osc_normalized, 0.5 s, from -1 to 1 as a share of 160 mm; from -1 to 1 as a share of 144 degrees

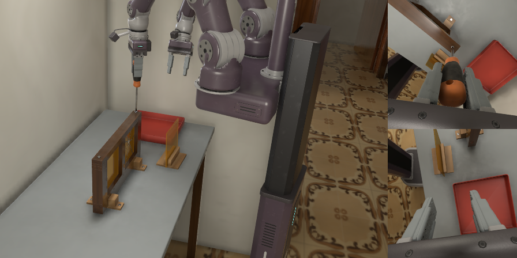R 390 -271 312, -8 42 -90, 98 19 0, 54. L 442 -30 371, 0 0 -100, 65 -76 0, 33. Base. Camera -326 1354 928, 32 -84 -44, -92 -39 8

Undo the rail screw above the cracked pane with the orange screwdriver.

[0.000, 0.000, 0.000, 0.000, 0.000, 0.000, -0.16, -0.008, -0.011, -0.001, -0.003, 0.002, 0.425, 1.00, 0.000, 0.000, 0.000]
